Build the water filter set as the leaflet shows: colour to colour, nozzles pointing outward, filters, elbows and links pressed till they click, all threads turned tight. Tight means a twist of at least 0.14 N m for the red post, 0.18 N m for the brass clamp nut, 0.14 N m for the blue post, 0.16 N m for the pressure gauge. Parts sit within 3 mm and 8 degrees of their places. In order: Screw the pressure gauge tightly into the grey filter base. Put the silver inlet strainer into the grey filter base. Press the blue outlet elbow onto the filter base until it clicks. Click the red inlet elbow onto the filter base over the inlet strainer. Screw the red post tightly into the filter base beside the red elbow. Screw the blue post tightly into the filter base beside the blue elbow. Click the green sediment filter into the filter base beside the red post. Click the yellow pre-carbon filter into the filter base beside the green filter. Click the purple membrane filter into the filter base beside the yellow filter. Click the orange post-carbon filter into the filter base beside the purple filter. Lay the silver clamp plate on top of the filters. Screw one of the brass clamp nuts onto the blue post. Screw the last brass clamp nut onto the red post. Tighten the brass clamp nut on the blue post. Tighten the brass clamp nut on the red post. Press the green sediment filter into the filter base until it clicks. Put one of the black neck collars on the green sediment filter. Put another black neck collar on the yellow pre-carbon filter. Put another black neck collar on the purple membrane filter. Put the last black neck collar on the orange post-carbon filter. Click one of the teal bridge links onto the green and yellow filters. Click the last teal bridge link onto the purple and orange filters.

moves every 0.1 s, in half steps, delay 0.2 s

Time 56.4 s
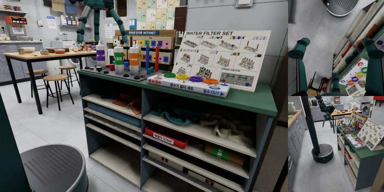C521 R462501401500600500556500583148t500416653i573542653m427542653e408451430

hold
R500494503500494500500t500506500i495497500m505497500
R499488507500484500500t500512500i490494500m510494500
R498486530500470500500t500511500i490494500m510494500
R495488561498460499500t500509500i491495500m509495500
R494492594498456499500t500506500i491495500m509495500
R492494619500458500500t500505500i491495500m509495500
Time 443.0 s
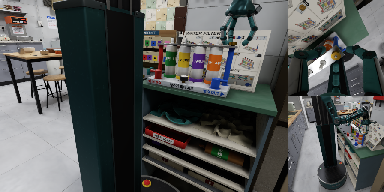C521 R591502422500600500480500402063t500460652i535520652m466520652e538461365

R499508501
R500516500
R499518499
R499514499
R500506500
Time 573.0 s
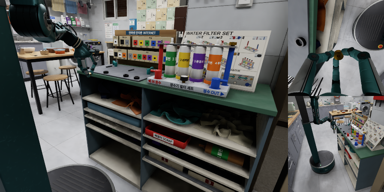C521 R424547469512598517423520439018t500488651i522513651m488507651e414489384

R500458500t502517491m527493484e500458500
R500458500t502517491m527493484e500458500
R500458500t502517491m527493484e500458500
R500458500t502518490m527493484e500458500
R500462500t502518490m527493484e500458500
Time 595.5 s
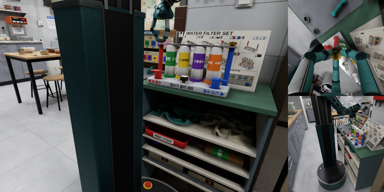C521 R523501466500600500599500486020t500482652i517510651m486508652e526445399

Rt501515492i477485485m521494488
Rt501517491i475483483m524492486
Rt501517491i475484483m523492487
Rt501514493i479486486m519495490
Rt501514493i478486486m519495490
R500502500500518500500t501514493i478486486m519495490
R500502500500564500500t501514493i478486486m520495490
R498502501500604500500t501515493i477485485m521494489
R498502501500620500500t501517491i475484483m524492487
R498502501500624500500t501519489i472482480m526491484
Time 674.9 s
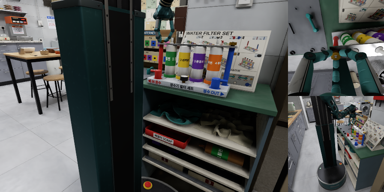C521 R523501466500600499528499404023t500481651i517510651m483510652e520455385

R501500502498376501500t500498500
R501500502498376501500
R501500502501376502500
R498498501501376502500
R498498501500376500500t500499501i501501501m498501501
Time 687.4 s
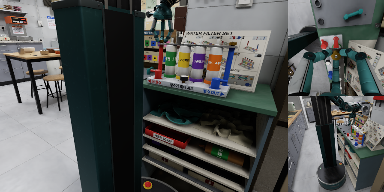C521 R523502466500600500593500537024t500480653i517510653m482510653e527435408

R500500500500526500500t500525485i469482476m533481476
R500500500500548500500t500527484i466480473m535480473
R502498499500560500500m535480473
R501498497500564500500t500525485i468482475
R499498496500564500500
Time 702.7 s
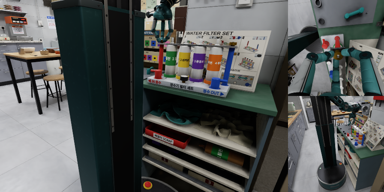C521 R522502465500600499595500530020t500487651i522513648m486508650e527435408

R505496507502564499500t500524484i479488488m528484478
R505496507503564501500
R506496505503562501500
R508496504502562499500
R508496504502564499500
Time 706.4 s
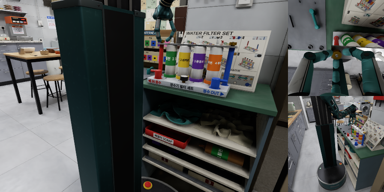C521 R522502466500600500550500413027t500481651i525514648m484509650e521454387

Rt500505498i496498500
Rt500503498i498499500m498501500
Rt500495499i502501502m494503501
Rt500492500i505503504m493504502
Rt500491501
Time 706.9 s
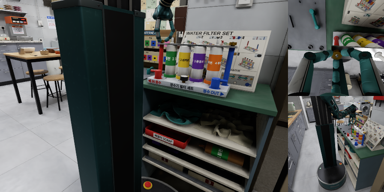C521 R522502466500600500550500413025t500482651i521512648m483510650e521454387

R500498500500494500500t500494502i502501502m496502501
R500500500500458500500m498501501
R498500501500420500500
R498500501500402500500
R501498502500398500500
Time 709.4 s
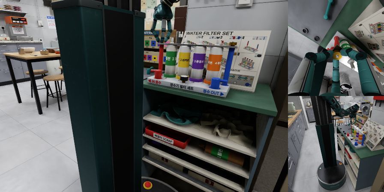C521 R522502466499600500589500454020t500484651i519511652m486508651e525449394

hold
Rt500519489i473484482m525486483
Rt500507497i490494496m509495496
Rt500499500i500500501m499500500
Rt500499500i501500500
Rt500499499i501501499m499501499
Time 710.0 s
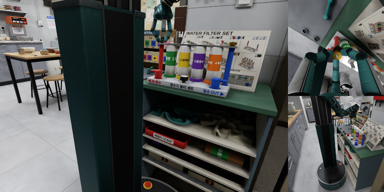C521 R522502466500600500588500453021t500483651i519511652m485509652e525449394

Rt500499499i502501499m499501499
Rt500495500i505503500m494503500
Rt500490500i506503500m491505500
Rt500490501i503502500m493504501
Rt500495501
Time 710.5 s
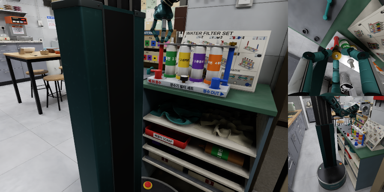C521 R523501466500600500588500453031t500478651i523513652m480511652e525449394

hold
hold
R499484498
R503468498
R518458490502504499500
R534458479500508500500
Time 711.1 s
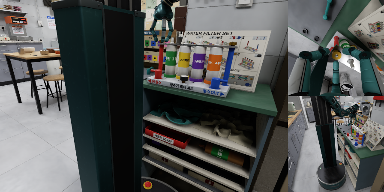C521 R523500466500600499588500453042t500471652i525515652m475514652e525449394

R546466468500508500500
R551474465500508500500t500503500i499499500m502499500
R541488472500508500500t500505500i497498500m504498500
R524500481497506499500t500505500
R509504492497504499500t500505500i497498500m504498500
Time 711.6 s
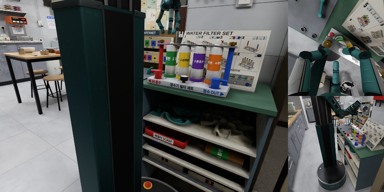C521 R531491461500600501585500448041t500471652i525514652m475514652e528451390

R502502499t500505500i497498500m504498500
Rt500505500i497498500m504498500
Rt500505500i497498500m504498500
Rt500505500i497498500m504498500
Rt500505500i497498500m504498500
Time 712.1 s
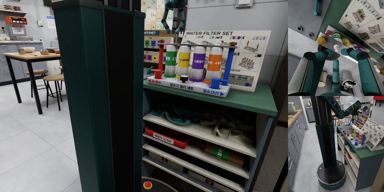C521 R535491458500600499584500445027t500480652i521512652m481511652e529452389

Rt500505500i496498500m504498500
Rt500505500m504498500
Rt500505500i496498500m504497500
Rt500505500i496498500m504497500
Rt500505500i496498500m505497500
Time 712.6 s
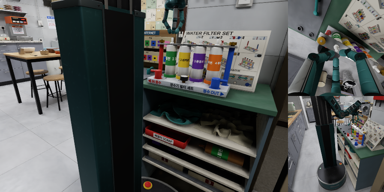C521 R535491458500600499584500445014t500488652i516509652m486508653e529452389

Rt500505500i496498500m505497500
R500502500i496498500m505497500
R500510500i496498500m505497499
R500520500i496498500
R500522500i496497500
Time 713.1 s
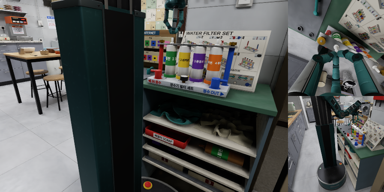C521 R535491458500600500584500445002t500494653i511506652m492505654e529452389

R500520500i495497500
R501518497t500504498i497498498m505497497
R499518496t500506497i495497496m508496496
R498520494498500501500t500507496i494496496m509495495
R498524494t500508496i492496496m510494494
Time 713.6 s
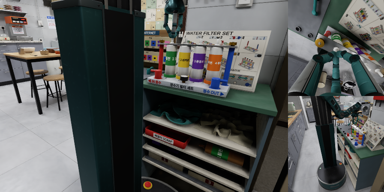C521 R535496458500600500584500445000t500493654i507504653m492504654e529452388

R498528494496500501500
R500530493
R497532492494500502500
R499534491
hold
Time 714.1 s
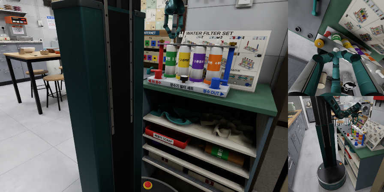C521 R535497458500600501584500445000t500494653i507504652m493504653e529452388

hold
R498524494
R498516494496500501500
R499508496497500499500
R499502498
R499496498500500500500
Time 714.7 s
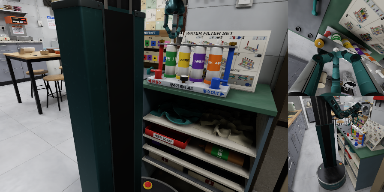C521 R535496458500600500584500445000t500494653i508504652m493504653e529453388

R499492498
R499486498
R500484500t500508496i492495495m511494494
R500490500t500509495i491495494m512493493
R500496500t500510495i490494494m513492493
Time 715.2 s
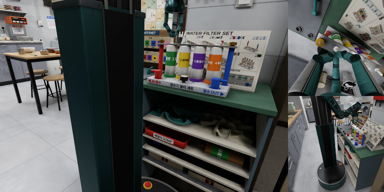C521 R535494458500600500583500445000t500494653i507504652m493504653e529453388

Rt500511495i489494494m514492492
hold
R501498497
R500488490500504500500t500502497i497498496m505497495
R500480476500512500500t500486499i510506500m490506499
R503492444500524500500t500475499i520511500m480512499
R510512416500532500500t500477500i519511501m480512500
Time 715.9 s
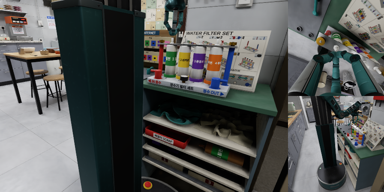C521 R535492458500600500583500444000t500494653i507504652m493504653e529453387

R523534396500532500500
R539550395500528500500t500496500m494503500
R552560399500518500500
R556560405500510500500
R553552415497506499500
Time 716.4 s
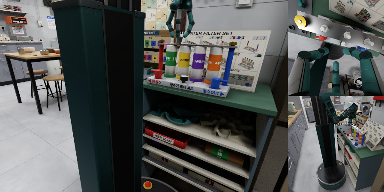C521 R539497437500600501567500426046t500469652i527515652m473516652e525462367

R544544426497504499500
R530536448499506498500
R517528469499508498500
R507516485
R502506496
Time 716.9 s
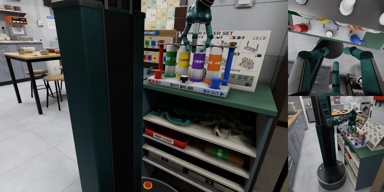C521 R552510416500600500561501421046t500468653i527516652m473516652e521466352

hold
hold
hold
B495500500
B487500500
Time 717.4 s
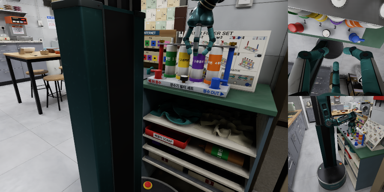C521 R553512414500600500560500420046t500468653i527516652m473516652e520466351

B477500500
B468500500
B459500501
B451500501
B444500501
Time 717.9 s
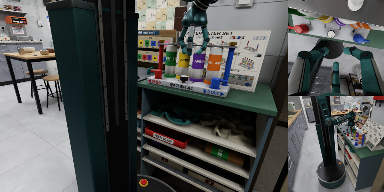C521 R546512419500600500560500420046t500468653i527516652m473516652e513466356

B439500501
B434500502
B431500502
B429500502
B428500502
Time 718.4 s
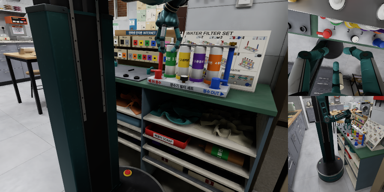C521 R521512436500600500560500420046t500468653i527516652m473516652e489466373

B428500502
B430500501
B434500501
B439500501
B444500501
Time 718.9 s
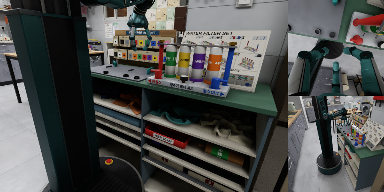C521 R489512457500600500560500420046t500468653i527516652m473516652e458466394

B451500501
B459500501
B467500501
B476500501
B486500500
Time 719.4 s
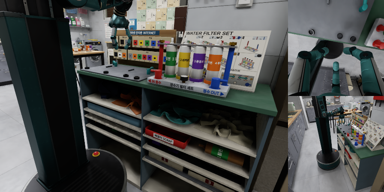C521 R466512474501600500561499421046t500468653i527516652m473516652e435466410

B495500501
R505500497 B500500509
B501500523
B500500539
B500500552
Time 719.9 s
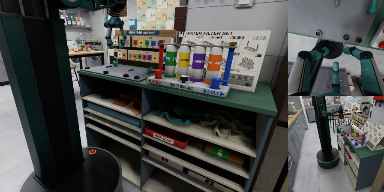C521 R460512478501600500561499421046t500468653i527516652m473516652e429466414

R496500505500500500500 B500500562
B500500570
B499500575
B500500576
B500500574
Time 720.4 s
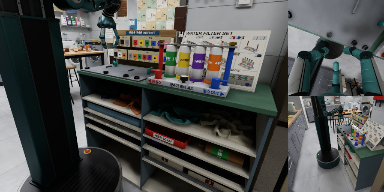C521 R447512487500600500575500434046t500468653i527516652m473516652e430466418

B500500569
B500500561
B500500550
B500500536
B500500522
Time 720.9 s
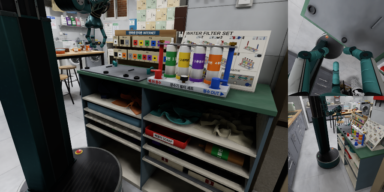C521 R428512495500600500590500456046t500468653i527516652m473516652e429466424

hold
R502500498
hold
hold
hold
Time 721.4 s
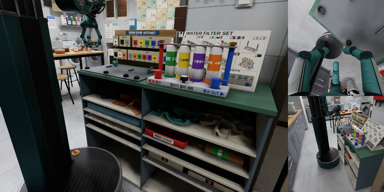C521 R422512496500600500593500463046t500468653i527516652m473516652e428466426

R506504500500502500500
R514512499500506500500
R526536499500512500500
R538560498500516500500
R552578495500518500500
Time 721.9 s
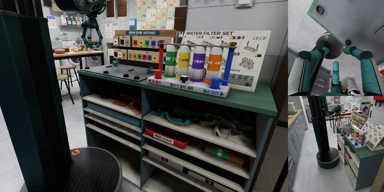C521 R424513496500600500592500461046t500468653i527516652m473516652e428466425

R560584495500518500500
R558578495500516500500
R550564495502510498500
R534546494502506498500
R518532497500504498500
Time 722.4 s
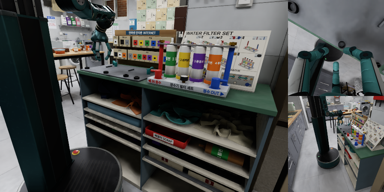C521 R437532495499600499585500447046t500468653i527516652m473516652e430466425

R508518500
R502506500
hold
hold
hold
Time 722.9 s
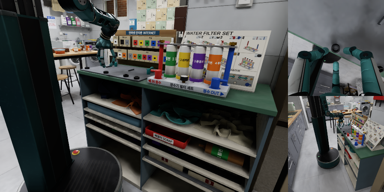C521 R442539494500600500583499444046t500468653i527516652m473516652e431466426

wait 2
R498518500502502502500
R498536502
R500542502
R500536502t500503500i498499500m502499500
R500528500t500505500i496498500m504498500
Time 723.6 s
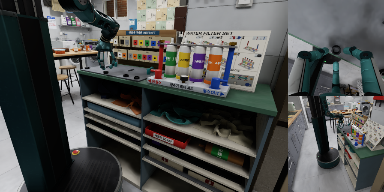C521 R441544495500600500583501444046t500468653i527516652m473516652e431466427

R500518500t500505500
Rt500505500i496498500m504498500
R500502500t500505500i496498500m504498500
Rt500505500i496498500m504498500
Rt500505500i496498500m504498500
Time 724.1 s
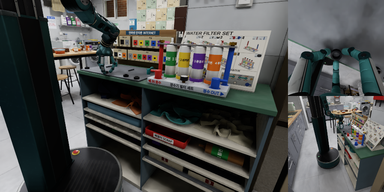C521 R441549495500600501583501444036t500475652i523513652m477513652e432465429

Rt500505500i496498500m504498500
Rt500501500i501500500m504498500
Rt500503498i496498498m504498498
Rt500507496i490494495m509495495
R500500500t500511495i486492493m513493493
R500486500t500508497i489494496m510494496
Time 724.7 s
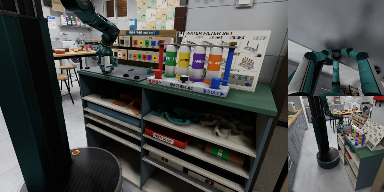C521 R441549495500600500583501444029t500479653i521512652m480512653e432465429

R504470498500502500500t500508497i490494496
R526456491500510500500
R549450483500520500500
R575444474500532500500i489494495m510494495
R592438467498540500500t500510496i488493494m512493494
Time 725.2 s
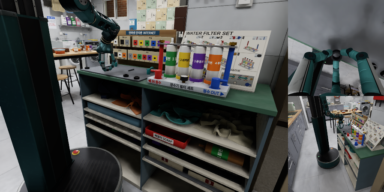C521 R443544494500600501581501442026t500480652i519511652m481511652e431466427

R602432462498542500500t500511495i486492493m513492493
R600430460498542500500t500512495m514492493
R598428458500536498500
R596424456500532498500
R594422457498528500500
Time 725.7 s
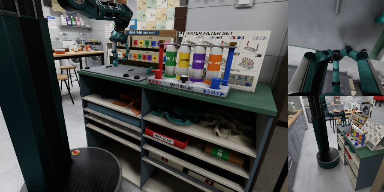C521 R466527485499600501557501418026t500480652i519511652m481511652e432466422

R594422457498524500500
R594424457498520498500
R596426456498518498500
R602430456498514500500
R606438456498512500500
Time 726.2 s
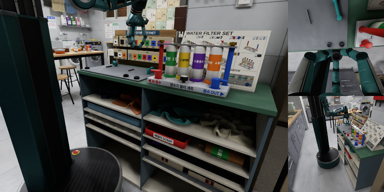C521 R491507474500600501536501407026t500481652i519511652m481511652e442465425

R612452460498508500500
R614464461500506500500
R606478468500504498500
R593492475498504498500
R565504482498506498500
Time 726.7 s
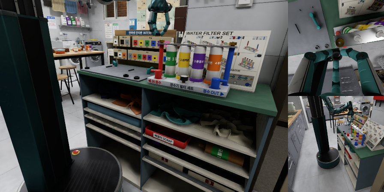C521 R519493463499600501526501403026t500481652i519511652m481511652e464457427

R541508490500508498500
R518508495
hold
R500500500500500500500
hold
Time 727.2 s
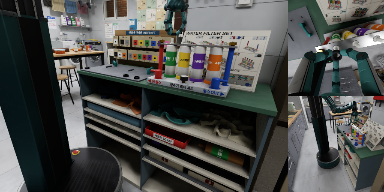C521 R535493458500600500521500402026t500481652i519511652m481511652e476450427

R500500500
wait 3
R500502502
R502504506
R502506506
R502508504
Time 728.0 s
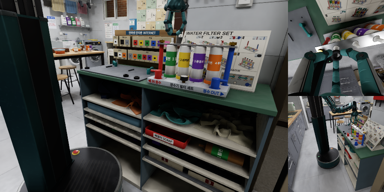C521 R535493458500600500521500402026t500481652i519511652m481511652e476450427

R500514502
R498518500
R498520500
R500520500
R500520500t500511495i486491493m514493493
